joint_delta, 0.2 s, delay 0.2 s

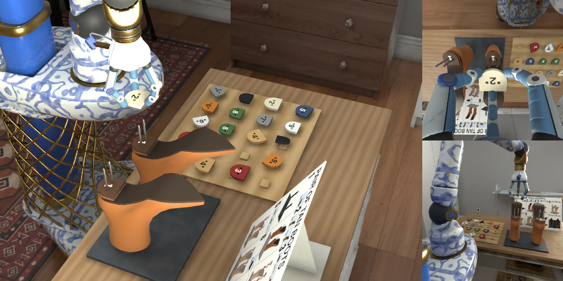R joints 27 8 -23 97 5 74 -108, 360 -301 330, 1 -1 -100, 54 84 0, 43, tips 0 -29 146, 26 15 146, -27 15 146. Torso joints 445. Base. Camera 882 -1193 1100, -27 70 -66, 94 35 -2

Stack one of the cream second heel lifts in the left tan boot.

R501520505572506404501486t500514495i482491493m519490492
